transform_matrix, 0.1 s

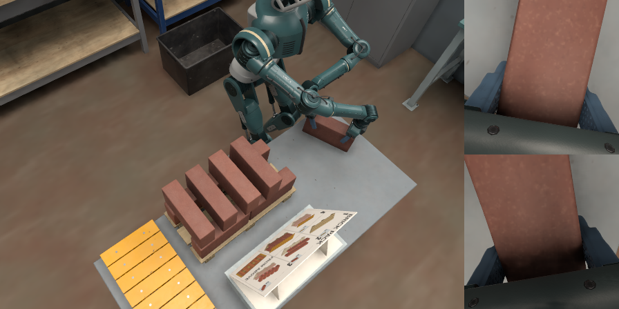R 514 -7 84, -20 -4 -98, -18 98 0, 67. L 363 -35 86, 42 8 -90, 19 -98 0, 67. Base. Camera 694 -1136 1536, -31 40 -86, 75 66 4
right matrix: -0.962 -0.184 -0.200 0.514 -0.180 0.983 -0.038 -0.007 0.204 0.000 -0.979 0.084; gripper: 0.067
left matrix: 0.888 0.187 0.419 0.363 0.171 -0.982 0.077 -0.035 0.426 0.003 -0.905 0.086; gripper: 0.067
base: 0.000 0.000 0.000

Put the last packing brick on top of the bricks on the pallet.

right matrix: -0.962 -0.184 -0.201 0.512 -0.180 0.983 -0.039 -0.006 0.205 -0.001 -0.979 0.096; gripper: 0.057
left matrix: 0.888 0.187 0.419 0.364 0.171 -0.982 0.077 -0.036 0.426 0.003 -0.905 0.098; gripper: 0.057
